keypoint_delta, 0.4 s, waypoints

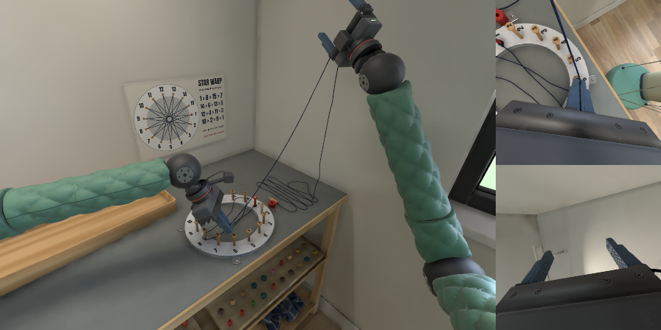R 217 -49 702, -35 -57 74, -25 82 52, 100. L -55 468 503, 50 87 -3, -9 1 -100, 0. Base. Head -6 28. Camera 549, 0 47 88, 100 0 0

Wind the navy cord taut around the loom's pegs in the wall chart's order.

R476536480499499500502499502 L487537458502500509500501500 B500500500 E496500
